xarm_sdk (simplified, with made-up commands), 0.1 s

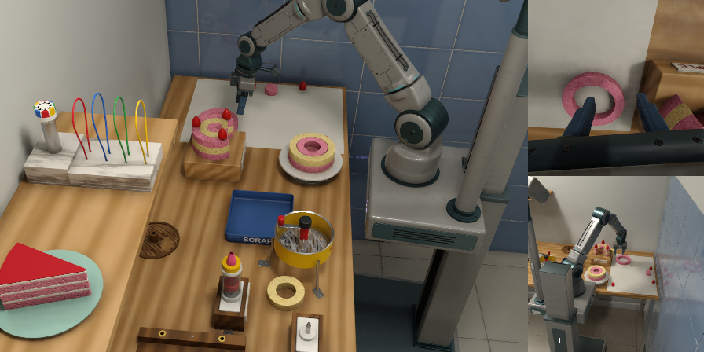R 595 -221 962, 16 4 -99, -25 97 0, 54. Base. Camera 295 1381 2095, 10 -74 -66, -99 -16 3
arm.set_servo_cartesian([595.1, -221.0, 961.5, 179.9, 9.3, -165.5])
arm.set_gripper_position(421)
base.move(0.0, 0.0, 0.0)

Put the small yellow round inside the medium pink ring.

arm.set_servo_cartesian([655.7, -217.2, 956.5, 180.1, 11.8, -163.4])
